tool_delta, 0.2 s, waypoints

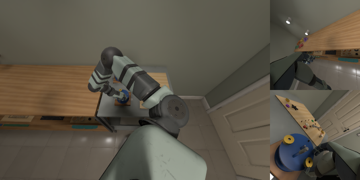R -112 643 362, 0 100 0, 100 0 -1, 46, tips 11 10 105, 20 68 105, 5 68 105, -8 34 55. L -532 313 -29, 0 100 0, 81 0 -59, 81, tips 13 10 103, 18 -89 104, 3 -89 105, -11 -90 102. Base. Head -54 55. Camera 734, 0 82 57, 100 0 0

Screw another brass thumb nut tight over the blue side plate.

R505499499500500500501t501501500i500500500m500500500r500500500 L501501499500500500500 B500500500
